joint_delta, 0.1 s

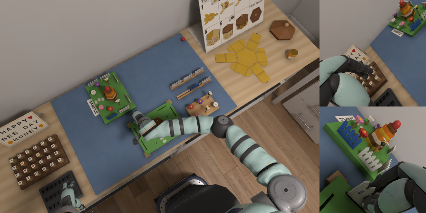R joints 73 18 -67 72 52 -86 97, 603 17 51, 8 -5 -100, 100 2 8, 0, tips 12 33 104, 19 44 105, 5 44 105. L joints 17 122 -12 130 97 -49 65, 419 354 251, 0 0 -100, -100 0 0, 81, tips 13 10 103, 18 -89 104, 3 -89 105. Torso joints 243. Base. Camera 304 80 1098, 27 -17 -95, -52 -85 0

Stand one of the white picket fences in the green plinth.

R497498498501497498505500t500511496i499494498m500495497 L500500500500500500501500
